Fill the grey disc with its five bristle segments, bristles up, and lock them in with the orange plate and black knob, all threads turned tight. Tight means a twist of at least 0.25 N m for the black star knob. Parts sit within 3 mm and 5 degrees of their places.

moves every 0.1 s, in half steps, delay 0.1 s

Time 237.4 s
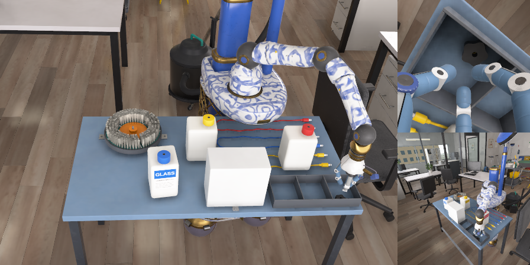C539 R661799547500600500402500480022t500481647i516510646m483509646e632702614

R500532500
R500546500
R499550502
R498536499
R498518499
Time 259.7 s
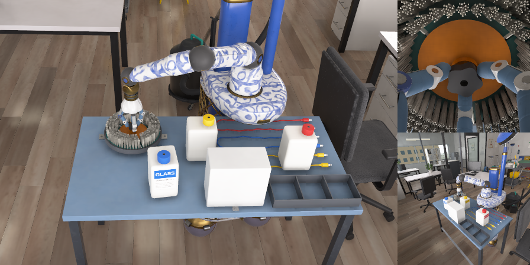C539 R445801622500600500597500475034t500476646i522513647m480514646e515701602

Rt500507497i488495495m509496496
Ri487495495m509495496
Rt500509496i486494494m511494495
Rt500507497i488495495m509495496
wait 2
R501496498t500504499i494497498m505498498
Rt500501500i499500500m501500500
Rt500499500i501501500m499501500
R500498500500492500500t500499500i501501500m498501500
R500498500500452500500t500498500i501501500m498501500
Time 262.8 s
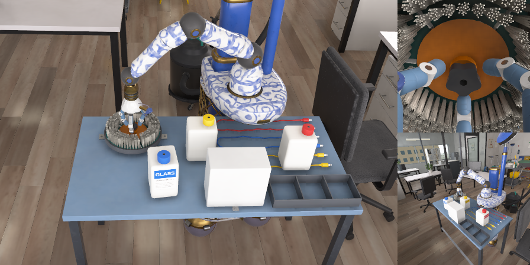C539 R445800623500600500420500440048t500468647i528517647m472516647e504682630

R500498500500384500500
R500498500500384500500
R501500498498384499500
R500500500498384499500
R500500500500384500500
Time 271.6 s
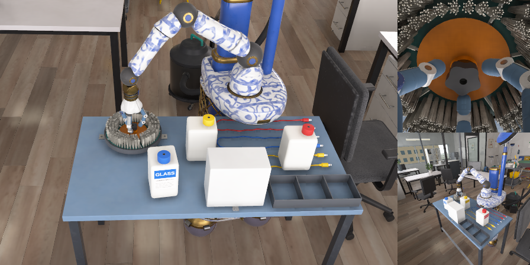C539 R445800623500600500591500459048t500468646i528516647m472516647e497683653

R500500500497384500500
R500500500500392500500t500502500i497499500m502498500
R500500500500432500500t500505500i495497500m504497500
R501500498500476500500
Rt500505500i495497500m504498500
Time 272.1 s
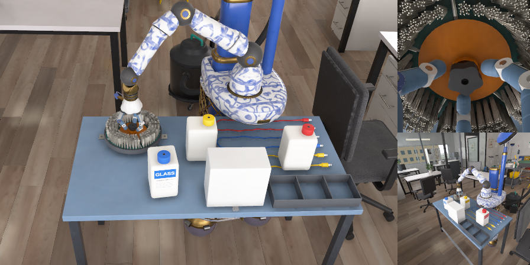C539 R445800623500600500591500541042t500471646i525514647m475514647e495685659

Rt500505500i497499500m505498500
Ri499500499m504498500
R500500500500508500500t500499500m505498500
R500500500500548500500t500507497i487493495m510494496
R500500500500592500500t500515494i478488490m517489491
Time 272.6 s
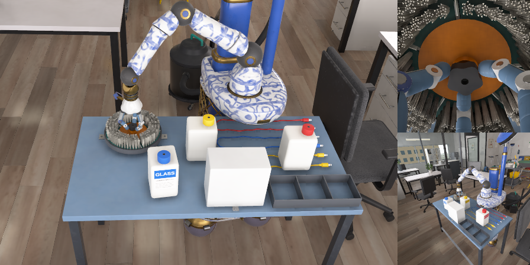C539 R445800623500600500594500535036t500474647i525513647m479513647e495684658

R500500500502614501500t500518492i475487488m520487488
R500500500502616501500t500519491i473487486m522487486
R500500500502616501500t500521490i472486484m525486485
R502500501500618500500t500522489i470486483m526485484
R503498500500618500500
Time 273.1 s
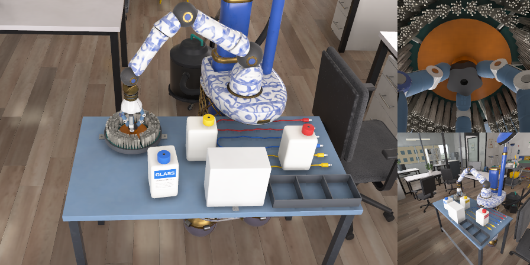C539 R445800623500600500584500445032t500476646i523511646m480511646e498682651

R503498500502616501500
R503500500503616500500
R501500498501616498500
R503500500500618500500
R503500500502616501500
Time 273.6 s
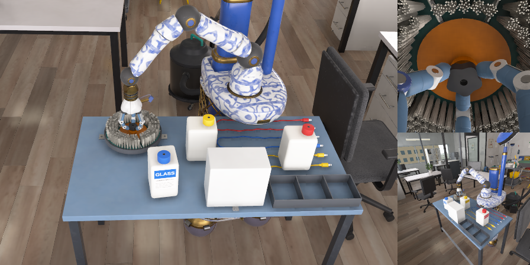C539 R445800623500600500490500400032t500476646i522511646m479511646e501681641

R501500498503616500500
R501500498501616498500e509504469
R501500498502616501500i472485484
R501500498502616501500
R501500498502616501500
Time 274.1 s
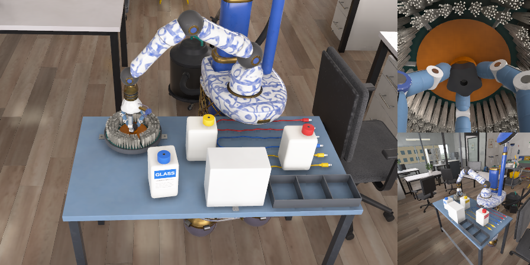C539 R445801623500600500407500462032t500476646i522512646m479511646e503682632

R501500498500616500500m528486483
R501500498500616500500
R501500498502616501500
R501500498502618501500
R501500498500618500500
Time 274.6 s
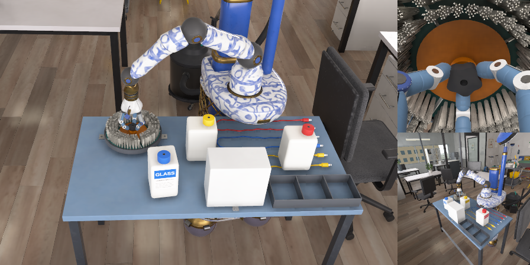C539 R445801623500600500423500564032t500476646i522512646m479511646e507685622

R500498500500616500500
R498498499503616500500
R500500500503616500500
R500498500502616501500
R500498500500616503500
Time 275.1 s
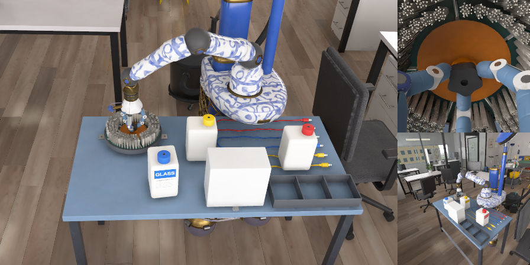C539 R446801622500600500532500595032t500477646i523510646m481513646e511691611

R499498502500618500500t500521490i469488483m524482483
R499498502500618500500t500518492i472489486m522484486
R499498502502618501500t500516493i475492489m518486489
R499498502502618501500t500518492i472491487m521485487
R500498503500610500500t500520491i469490484m523482485
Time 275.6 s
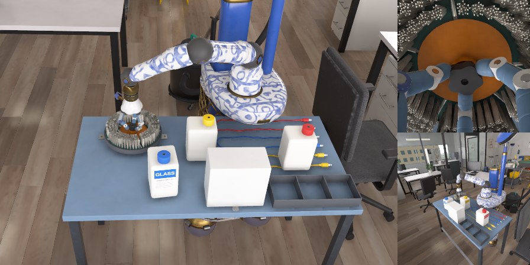C539 R446801622500600500596500527032t500476646i524509647m481513646e513696606

R500498503499570502500t500521490i465491482m522480484
Ri464494483m519477484
R502498504500506500500i463496483m517475485
Rm516474485
Rt500516493i471493487m516481488
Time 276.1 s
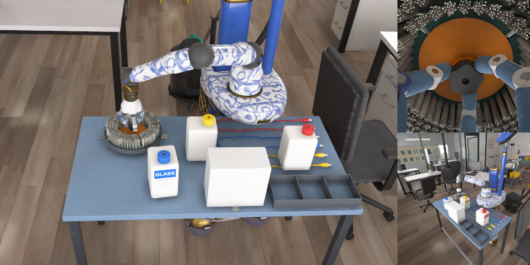C539 R445801622500600500597500476033t500476646i526507647m485517645e514699603

Rt500506498i490498497m505493497
Rt500499500i501500500m500501500
Rt500499500i501501500m499500500
Rt500498499i502502500m499500499
Rt500498500i502502500
R502494501t500495500i504504500m494501500
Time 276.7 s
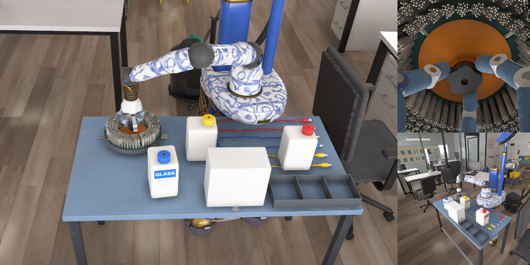C539 R445801622500600500597500475038t500473646i528508647m483519646e514699603

R500470500t500491501i505508500m487503501e511496493
R501440498i503508500m487500501e521490486
R501414498e528482487
R500400500i500503500m496498500e527480488
R500408500e522484492
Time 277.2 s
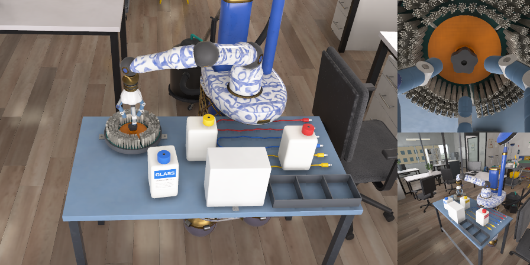C539 R446783623499600500597500475056t500464647i532516647m469519647e520695601

R498426499i499501500m500499500e515490494
R500458500e505498497
hold
hold
hold
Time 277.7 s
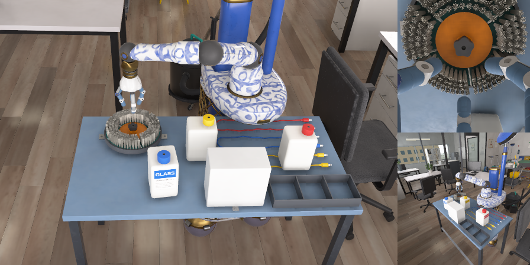C539 R446773622500600500597500475056t500464647i531518647m469518647e522694600

hold
hold
hold
R500500500
hold
R500500500500502500500
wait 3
R500500500
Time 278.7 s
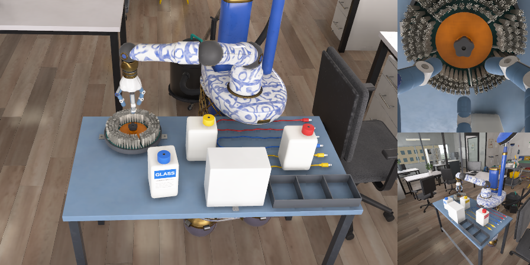C539 R446774622500600500597500474056t500464647i531518647m469518647e521694600

hold
hold
hold
hold
hold
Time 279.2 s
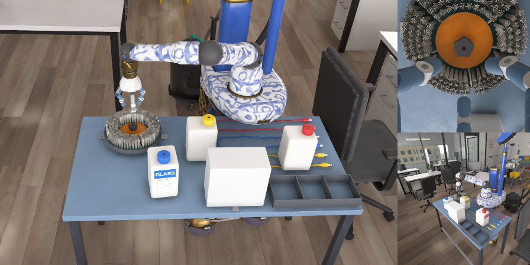C539 R446774622500600500597500474056t500464647i531518647m469518647e521694600

done
